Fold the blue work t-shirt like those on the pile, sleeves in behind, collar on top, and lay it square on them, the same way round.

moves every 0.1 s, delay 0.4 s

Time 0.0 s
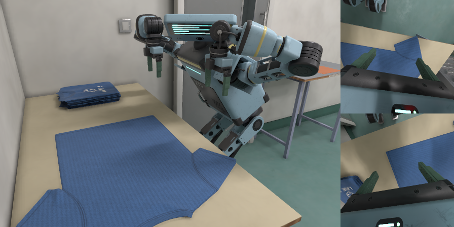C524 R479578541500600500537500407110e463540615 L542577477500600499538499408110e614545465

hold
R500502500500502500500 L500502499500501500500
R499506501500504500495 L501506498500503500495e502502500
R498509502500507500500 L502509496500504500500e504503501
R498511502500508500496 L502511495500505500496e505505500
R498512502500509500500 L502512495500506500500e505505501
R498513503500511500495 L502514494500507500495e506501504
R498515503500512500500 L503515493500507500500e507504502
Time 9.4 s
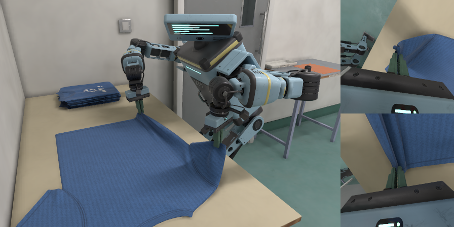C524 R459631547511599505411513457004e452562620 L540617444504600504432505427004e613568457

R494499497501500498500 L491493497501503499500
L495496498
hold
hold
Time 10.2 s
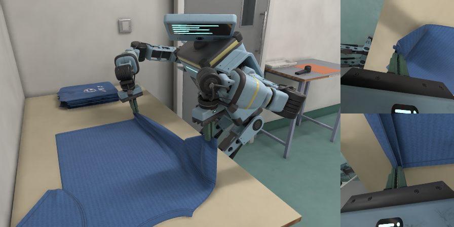C524 R454629545519598509412521458004e453565615 L532609440508599507425511435004e599580451

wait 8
R501500501 B501500500
R502500502 B502500500
R503500502 B504500500
R505500502 B505500500
R505500502 L500500500 B506500500
R506500503 B507501500
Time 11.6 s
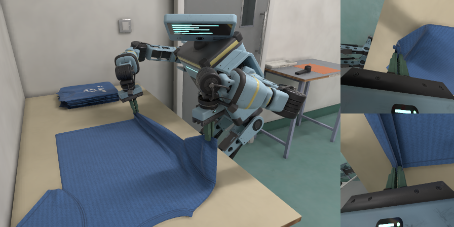C524 R454629545518598509412520458004e453565616 L532609440508599507425510435004e599580451

R508499504e500494503 B508501500
R508500504 B509501500
R509500505 B510500500
R510500505 B511500500
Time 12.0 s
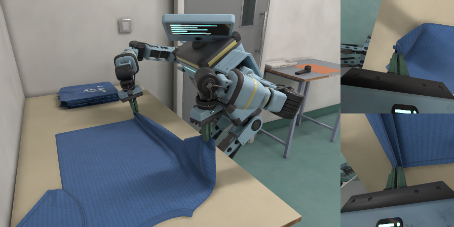C524 R454629545518598509412520458004e451565616 L530609439508599507425510435004e597580450

R510500505 B512500500
R511500505 B512501500
R512500506 B513501501
R513499507 B514501501
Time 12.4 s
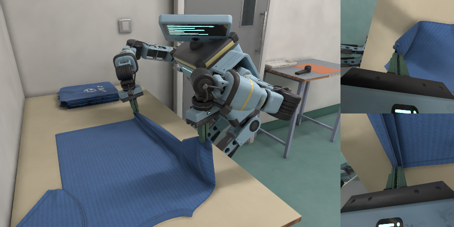C524 R454629545518598509412520458004e447563616 L526609437508599507425511435004e594580448

R513500507 B515501500
R514500507 B515501500
R515500507 B516501500
R515500507 B516501500
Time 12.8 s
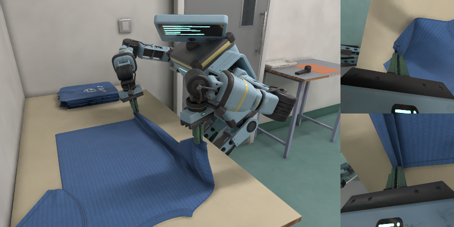C524 R454629545518598509412520457004e441562616 L522609435508599507425510435004e589580446

R514500507 B516500500
R515500508 B517500500
R516500508 B517501500
R515500507 B517501500
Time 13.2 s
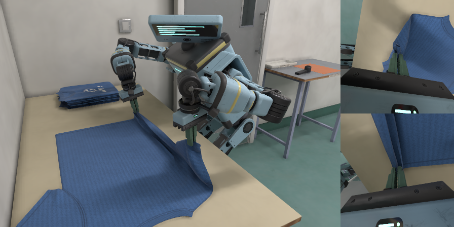C524 R454629545518598509412520458004e435560615 L516609432508599507425511435004e583580443

R516500507501500499500e501495501 B517501500
R516499508e501494502 B517501501
R515500508e501494502 B516501501
R515500507e500496503 B516501500
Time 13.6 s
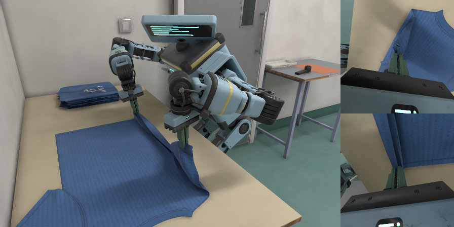C524 R454629545518598509412520458004e428559614 L509609429508599507425511435004e576580440

R515500507 B516501500
R514500507 B516501500
R513500507 B515501500
R513500507 B515501500
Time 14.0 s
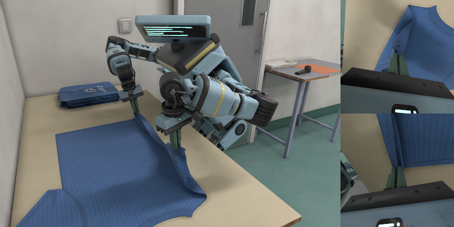C524 R455629545519598509412521458004e422557611 L502609425508599507425511435004e570580437

R513500507 B514500500
R512500506 B513500500
R512499506 B513501500
R511499505 B512501500
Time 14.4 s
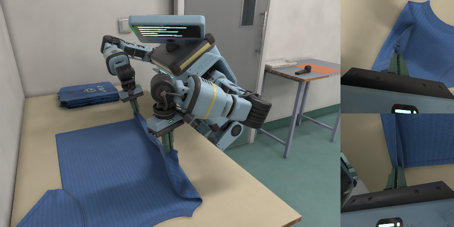C524 R455629545519598509412521458004e416556608 L496609422508599507425511435004e564580434

R510500504 B511501500
R509500505 B510500500
R509500505 B509500500
R507500504 B508500501
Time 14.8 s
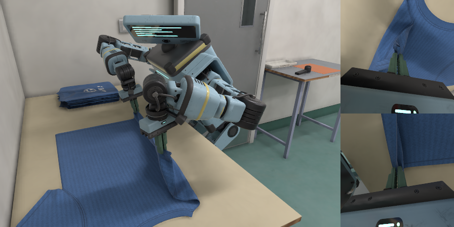C524 R455629545519598509412521458004e411555606 L491609420508599507425511435004e558580431

R506500503 B507501501
R506500502 B506501500
R505500502 B505500499
R503500502 B503500500
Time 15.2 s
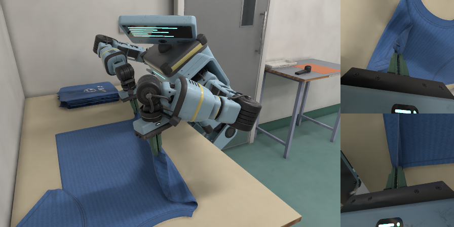C524 R455629545519598509412521458004e407555604 L487609418508599507425511435004e554580429

R502500502 B502500500
hold
hold
hold
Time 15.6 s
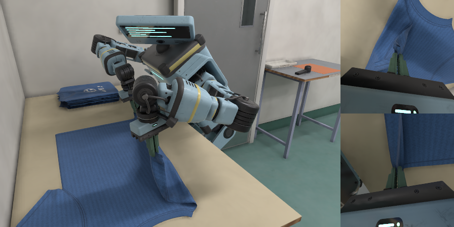C524 R455629544519598509412521458004e404554602 L485609417508599507425511435004e552580428

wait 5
R498500499501500499500 L498502499500502499500
R496500498501500498500 L496505498501505498500
R494501498501500497500 L494507497501507498500e490503497
R493501497502500496500e499503502 L493507497501508497500e490498498
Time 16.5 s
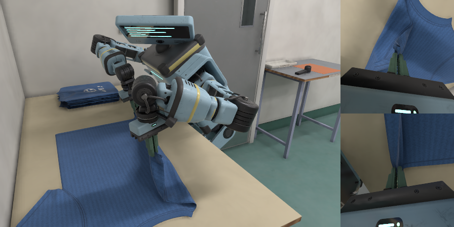C524 R455629545519598509412521458004e404554602 L485609417508599507425511435004e551580428

R492501497502500495500e497509502 L493508497502510496500e488497496
R492502496502500495500e496513503 L492510496502511496500e486499497
R491502496502501495500 L492512496502512496500e486500497
R491502497503501495500 L492514496502513496500e485500497
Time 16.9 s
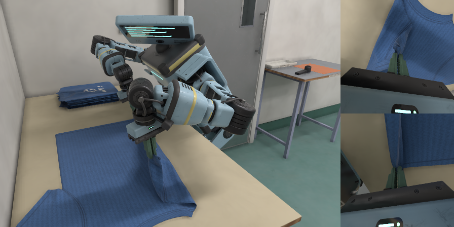C524 R453629544521597510413524458004e403555602 L483610416511599507421513440004e548581427

R492503497503500494500 L492515496502513495500e486501498
R492504496503500494500 L492516496502513495500e484502498
R492504496503500494500 L493517496502514495500e484502498
R493505496503500494500 L494517497502514495500
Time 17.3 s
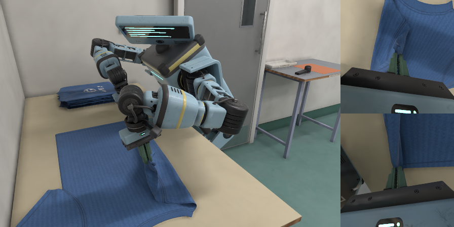C524 R449630543529595513414532459004e402560603 L480615415518598508413519454004e543581426

R493505497503500495500 L495516497501514495500
R494505497503500495500 L495516497500513495500
R495506497502500495500 L496516498500512495500
R495506498502500495500 L496516498500511496500
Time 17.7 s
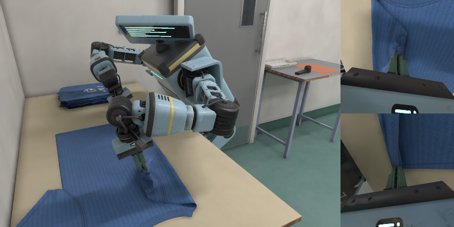C524 R446631541537591517418541461004e401564603 L476622413527596507408528473004e536581425

R496505498502500495500 L497514498500510497500
R497505498502500496500 L498513499500509497500
R498505499502500497500 L498511499500508497500
R498504499501500498500 L498509499500506498500
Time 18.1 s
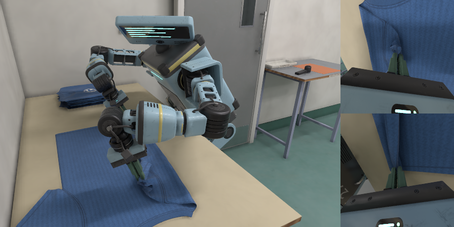C524 R443634540544587521421549463004e401569601 L474629412535594502407535492004e530583425

L499505500500503499500
hold
hold
hold
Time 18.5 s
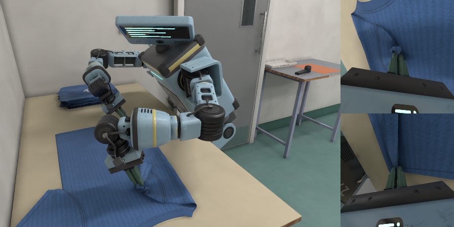C524 R442636539550584523424555464004e401573600 L473635411540592497408540505004e527585425

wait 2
R498500499500500501500
R495500497498500503500
R494501496497500506500
R493501496497500507500
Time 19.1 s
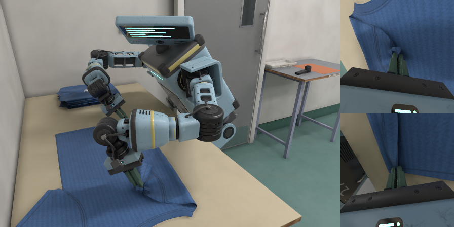C524 R441636539550583524425555464004e401574600 L473636411540591496409541507004e526586425

R494500497497500506500
R494500497498500505512 L500500500501500500512
R496500498499500503500
hold
